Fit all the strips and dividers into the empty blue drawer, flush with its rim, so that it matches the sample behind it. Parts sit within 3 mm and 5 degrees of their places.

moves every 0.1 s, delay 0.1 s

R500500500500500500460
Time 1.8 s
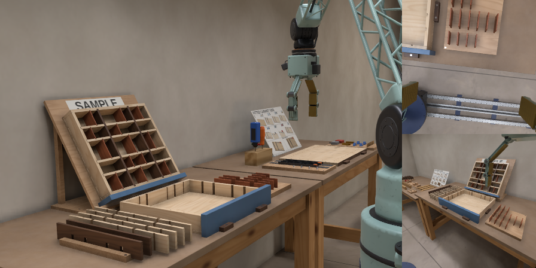C507 R597539704500600500558500582176e607400601

R498500499500500500460
R496501498500500500460
R488504493500500500460
R478508486500500500460
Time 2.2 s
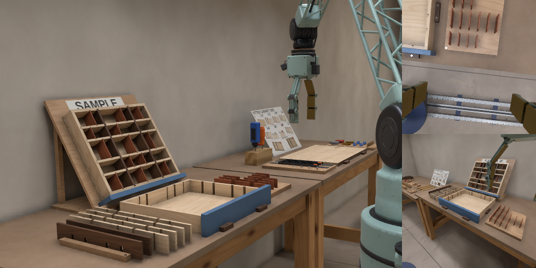C507 R596540704500600500558500582145e607399600

R467511478500500500460
R460513474500500500460
R455514471500499500460
R453515470500499500460
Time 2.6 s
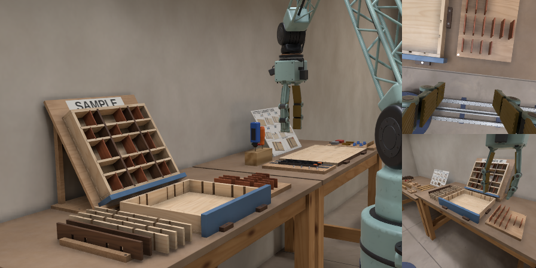C507 R581545694501600500558499582087e601397596

R454515470499500501460
R454515471499500501460
R454515471499499501467
R454515470
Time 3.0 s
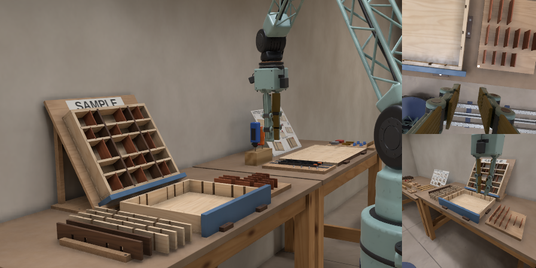C507 R561552680502600501557499582029e590396591

R454515470499500502500
R453515470
R453515470
R454516470
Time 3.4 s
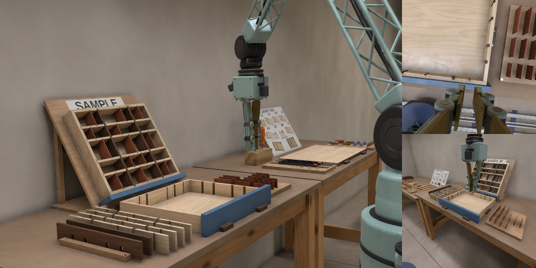C507 R541558667501600501557499582018e580395587

R454516470
R454515471
R453516471
R453515471499499502500
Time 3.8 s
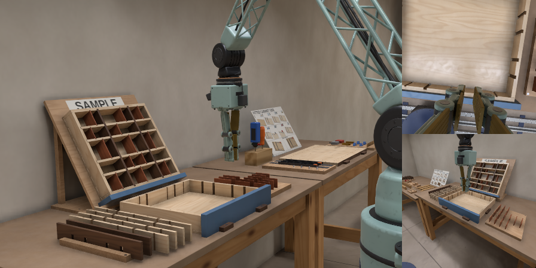C507 R522565654502600501557498582018e568397583

R454515471
R454515470
R453516470
R453516470
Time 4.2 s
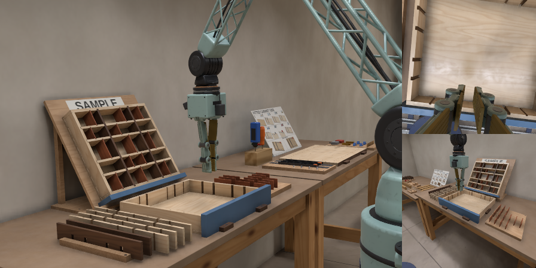C507 R502572641502600501556499583018e555400580

R453515471
R453515471
R453515471
R454516470
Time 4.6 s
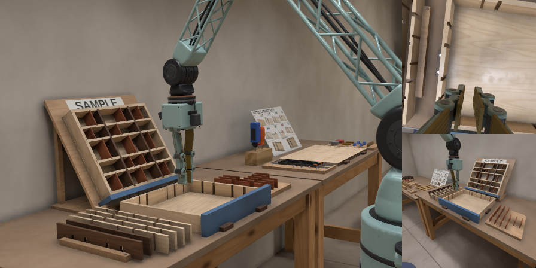C507 R482578627502600501556499583018e542405575

R453516471
R453515471499499502500
R456515472
R460514475
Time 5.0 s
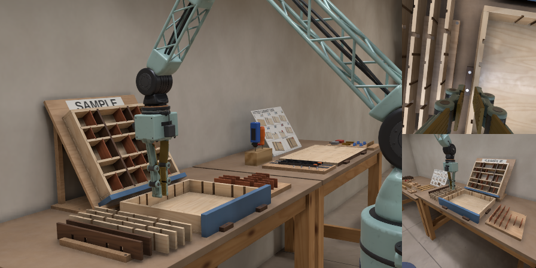C507 R463585614502600500556499583018e528411570

R467511480
R475508485
R485505491
R492502496
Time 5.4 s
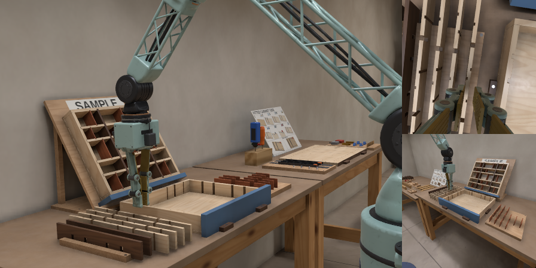C507 R450589605502600500556499583018e518417565

R497500499
R499500500
hold
hold
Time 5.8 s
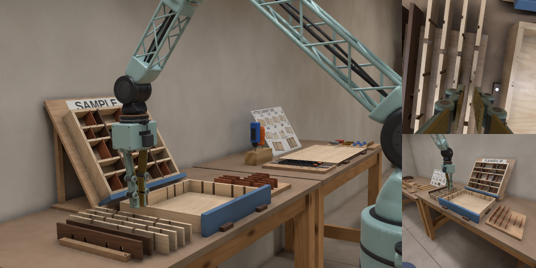C507 R449590605500600500555500583018e517418565

R500501501
R501508502
R503517503
R502525502
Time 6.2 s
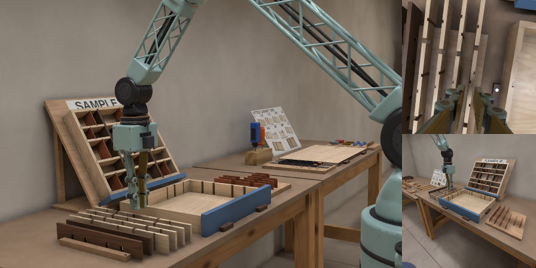C507 R449592605500600500556500583018e516418565

R501526501
R500519500
R501510500
R500503500
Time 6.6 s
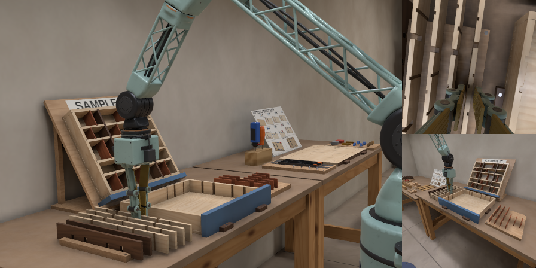C507 R450601606500600499556500583018e512424568

hold
hold
R500499500500500500482
hold
R500500500
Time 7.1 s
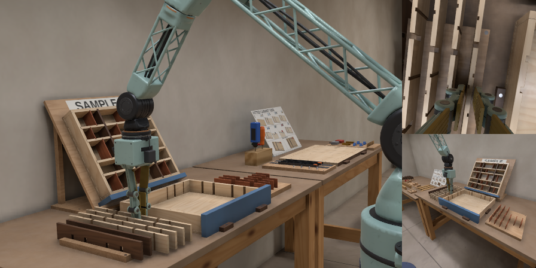C507 R450602606500600500556500583017e512424569

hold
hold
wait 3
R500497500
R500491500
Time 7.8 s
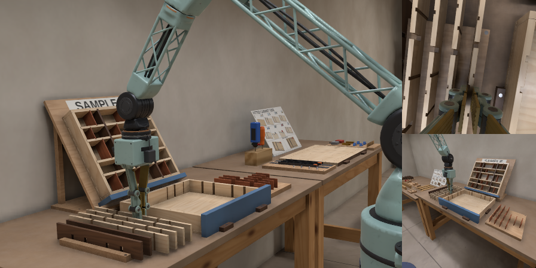C507 R450602606500600500556500583008e512424569

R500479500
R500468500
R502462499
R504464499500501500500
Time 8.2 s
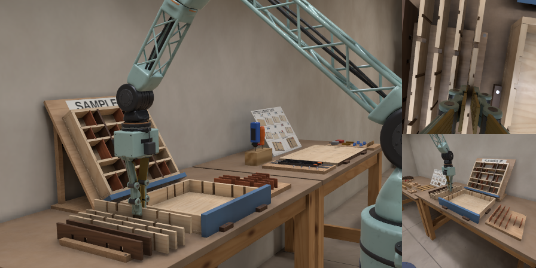C507 R450593606500600500556500583008e516419566

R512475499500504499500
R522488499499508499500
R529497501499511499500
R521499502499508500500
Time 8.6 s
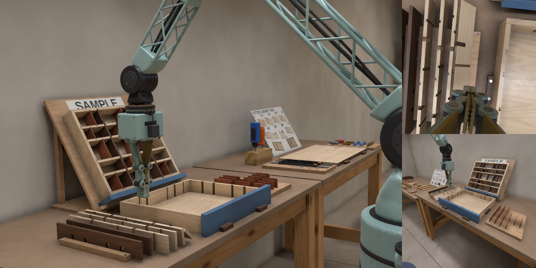C507 R455582605500600500561500580000e524411563

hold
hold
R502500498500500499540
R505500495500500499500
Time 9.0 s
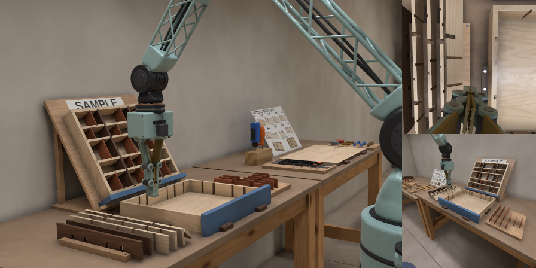C507 R460582606499600500566501575000e527409564

R512500487500498499500
R520500478500497499500
R528499469500497500500
R532499464500497500500
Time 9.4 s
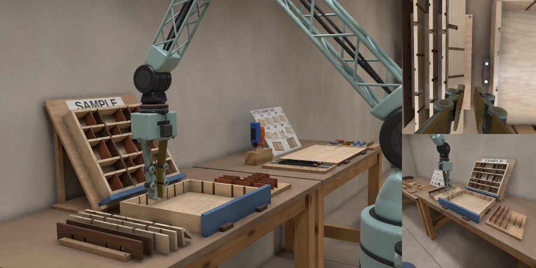C507 R465582601500600500564500576026e529406561

R534500461500496499500
R534499461499496499500
R533499463499496499500
R531500466499496498500
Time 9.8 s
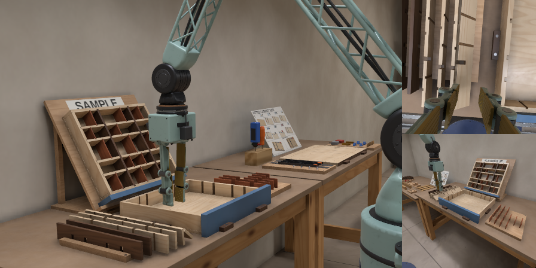C507 R480582585499600501560500580040e536398552

R525503471498497498500
R519508479498498499500
R512518487498498499500
R507526492
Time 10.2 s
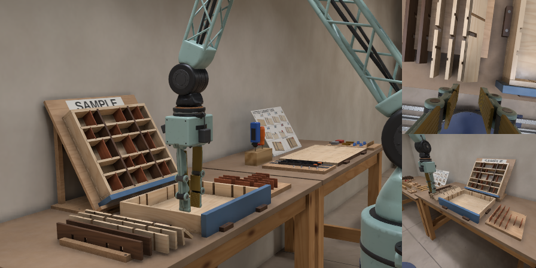C507 R491583573499600501557500582040e540394546

R502530498
R500528500
R500523500
R500517500
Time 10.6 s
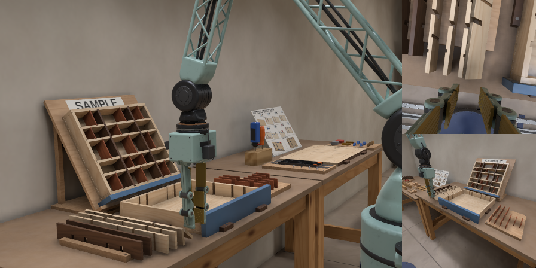C507 R493595571500600500556500583040e531401551

R501509500
R500504500
hold
hold
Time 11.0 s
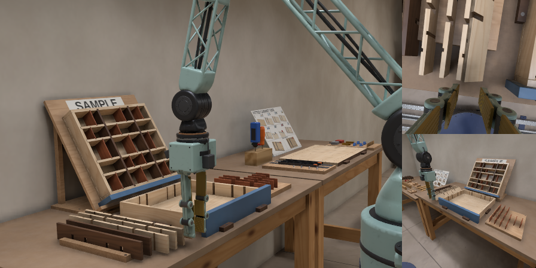C507 R493600571500600499556500583040e527404553

hold
R499501501
R497503503
R494504505
R491503507
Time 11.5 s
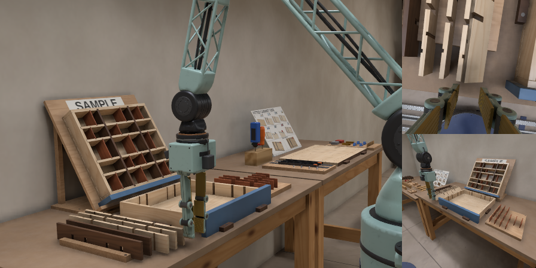C507 R492601571500600500556500583040e527405553

R488502508
R487501509
R488501508
R490500507
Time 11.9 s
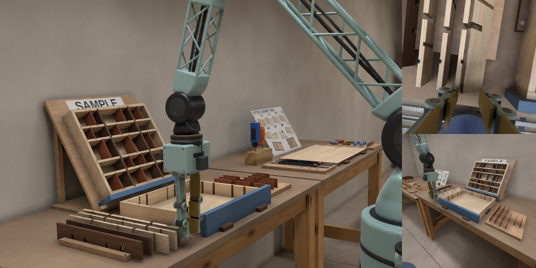C507 R488602574500600499556501583040e525407555

R493500505
R496500503
R499498502
R501496502
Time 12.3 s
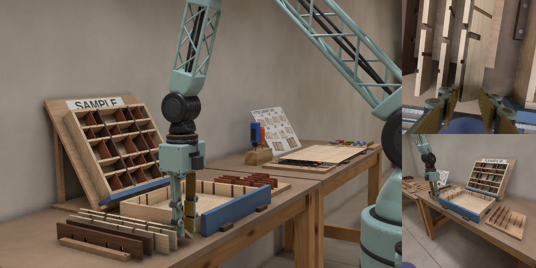C507 R485602576500600499556501583040e524408556

R503493504
R504492505500500500494
R504494506
R503496505500500500486
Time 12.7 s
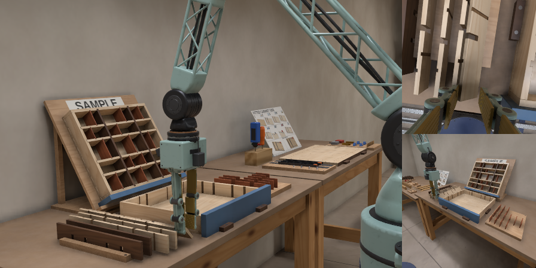C507 R486599578500600499556501583040e527406556

R503499505
R503501504501500499492
R503503503
R502503502
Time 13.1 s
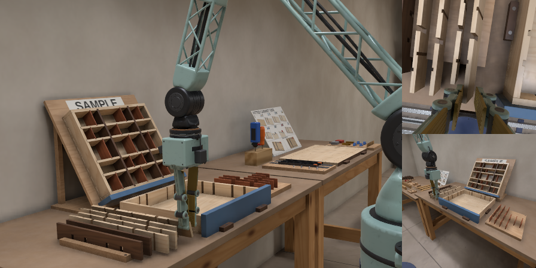C507 R488598580500600500555500583018e528405557

R502503502
R501503502
hold
R500501501
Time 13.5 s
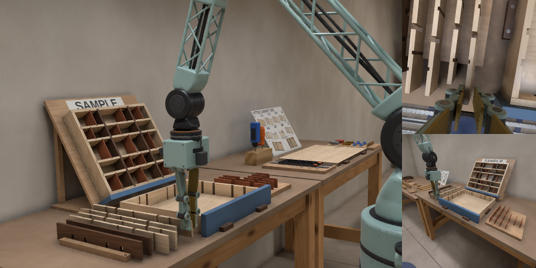C507 R488600581500600500555500583018e527406558

hold
hold
hold
R500500500500500500482
hold
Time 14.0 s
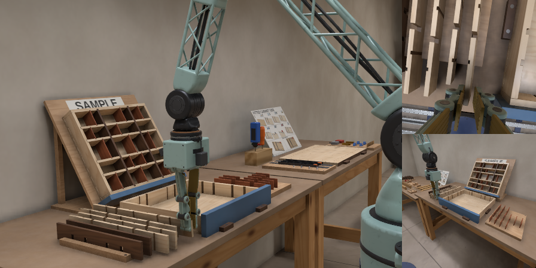C507 R488600581500600500555500583018e527406558

hold
hold
hold
R499500499
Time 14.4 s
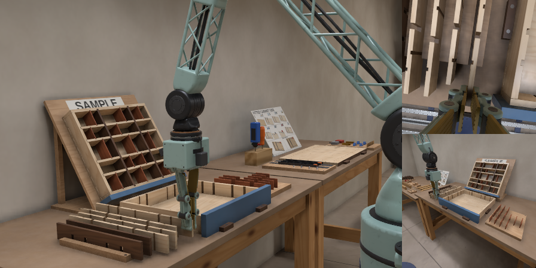C507 R488600581500600500555500583008e527406558

R499500498
R499500498
R499500498
R499501499
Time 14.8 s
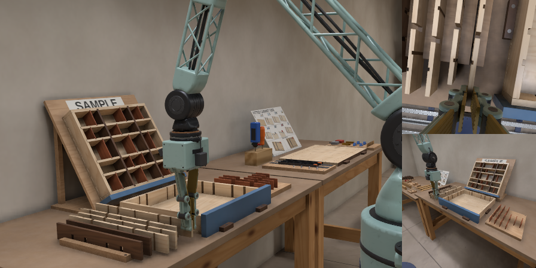C507 R488600580501600500556500583008e527406558

R499502500
R500504500
R500506500
R500506500
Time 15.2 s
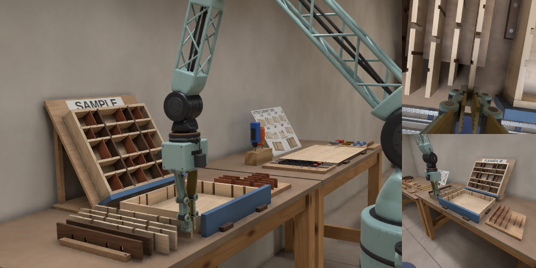C507 R488601580501600500555500583008e526407558

R500504500
hold
hold
hold
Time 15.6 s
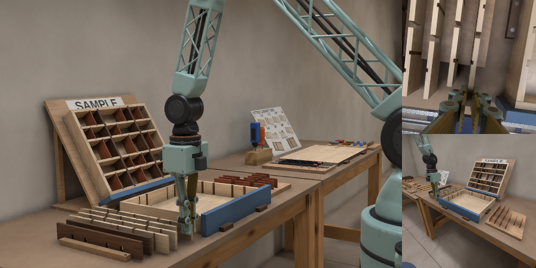C507 R488603580501600500555500583008e525408559

R500500500500500501510
hold
hold
hold
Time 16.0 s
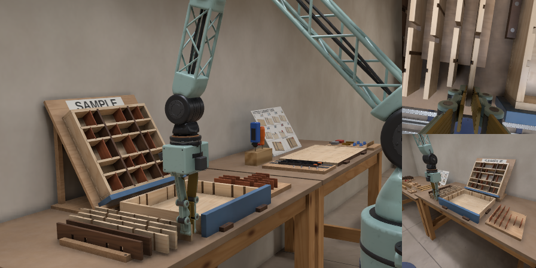C507 R488603580500600500555500583017e525408559

R500499500
R500495500
R500489500
R500478500
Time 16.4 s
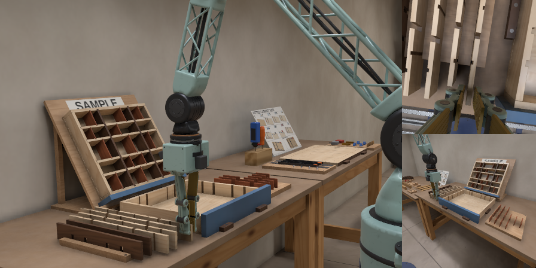C507 R488602580500600500555500583018e525408559

R499470501
R496474503
R490485507
R481495513
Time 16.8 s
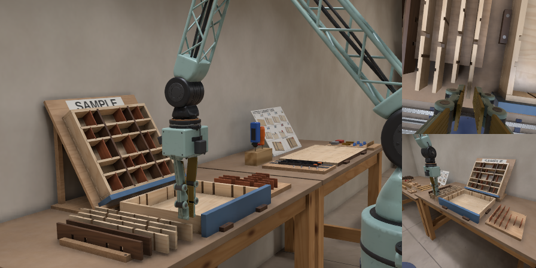C507 R486591581499600500555500583018e533401554

R473498519
R467501523
R464501525
R463500526
